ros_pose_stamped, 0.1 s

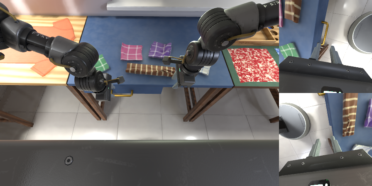R 443 -158 898, 14 14 -98, 99 0 14, 35. L 431 131 833, 31 -16 -94, -95 1 -31, 31. Base. Head 0 62. Camera 115 0 1412, 47 0 -88, 0 -100 0
right_pose: {position: {x: 0.4429, y: -0.1583, z: 0.8975}, orientation: {x: 0.700, y: 0.707, z: 0.101, w: 0.001}}
right_gripper: {position: 0.0346}
left_pose: {position: {x: 0.4307, y: 0.1307, z: 0.8327}, orientation: {x: -0.684, y: 0.708, z: -0.167, w: 0.056}}
left_gripper: {position: 0.0313}
base: {forward: 0.0000, left: 0.0000, turn_left: 0.000}
head: {pan: -0.001, tilt: 1.081}

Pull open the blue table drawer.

left_pose: {position: {x: 0.4264, y: 0.1243, z: 0.8037}, orientation: {x: -0.673, y: 0.707, z: -0.200, w: 0.083}}
head: {pan: -0.004, tilt: 1.082}
